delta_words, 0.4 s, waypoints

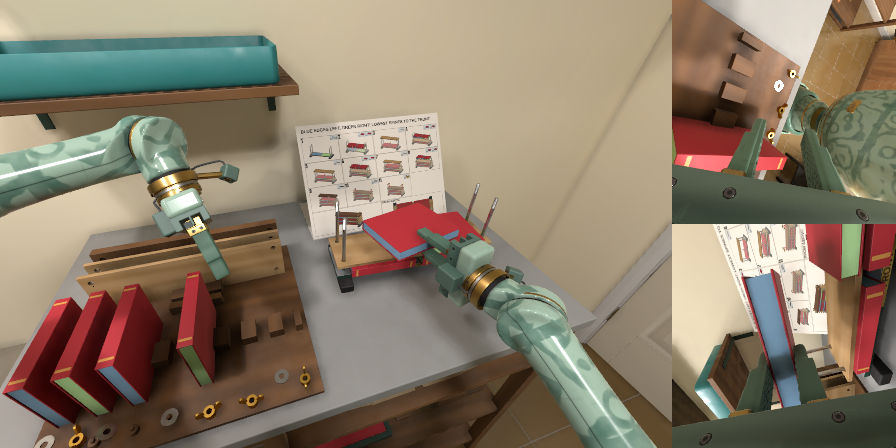R 166 353 415, -47 7 88, 2 100 -7, 22. L -181 326 316, 42 79 -44, 37 -59 -72, 38. Base. Head 18 37. Camera 512, 0 60 80, 100 0 0

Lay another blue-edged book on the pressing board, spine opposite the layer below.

R left 40 down 37 away 22 tipnear 1 cw 14 close 22 L left 88 down 25 away 66 tipaway 21 cw 10 tipleft 17 B500500500 E501500
